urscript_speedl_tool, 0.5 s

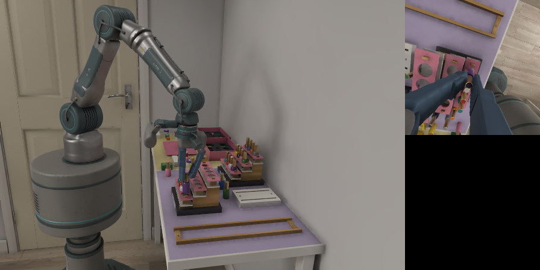R -46 403 912, -4 100 -1, -98 -4 -20, 12. Base. Camera 1305, 1 28 96, 100 -3 0

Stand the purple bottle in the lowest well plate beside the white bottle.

speedl(in_tool([-0.003, 0.001, 0.003, 0.00, 0.00, 0.00]), a=5)
rq_move(255)
set_base([0.000, 0.000, 0.000])
